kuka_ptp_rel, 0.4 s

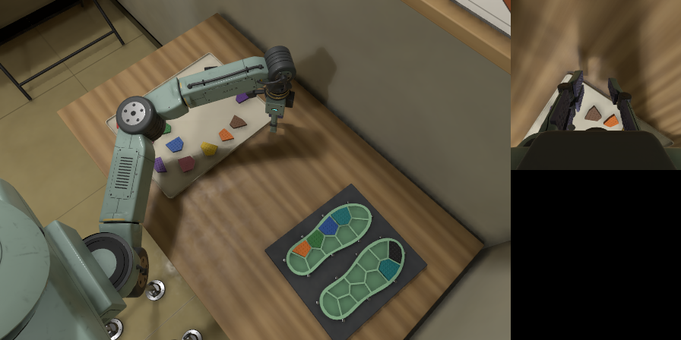R joints -50 102 83 77 -100 -99 23, 808 105 65, 0 -1 -100, -78 -62 0, 42. Torso joints 568. Base. Camera 393 -278 962, 27 30 -91, 75 -66 0

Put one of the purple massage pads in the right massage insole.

PTP_REL {A1 -4.04, A2 -0.26, A3 1.66, A4 -10.13, A5 1.23, A6 -0.03, A7 -3.98}
